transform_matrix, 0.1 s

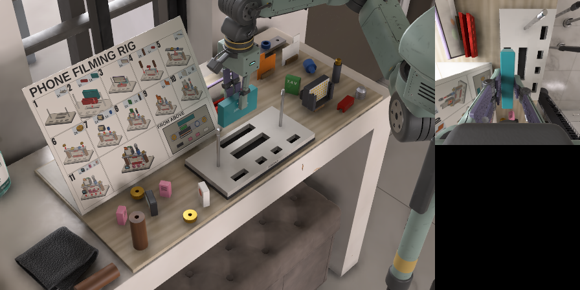R 588 181 149, 0 0 -100, -100 -3 0, 21. Base. Camera -235 953 1039, 56 -48 -68, -65 -76 0
matrix: 0.027 -1.000 -0.004 0.588 -1.000 -0.027 0.001 0.181 -0.001 0.004 -1.000 0.149; gripper: 0.021
base: 0.000 0.000 0.000

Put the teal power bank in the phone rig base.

matrix: 0.025 -1.000 -0.003 0.588 -1.000 -0.025 0.003 0.181 -0.003 0.003 -1.000 0.113; gripper: 0.012
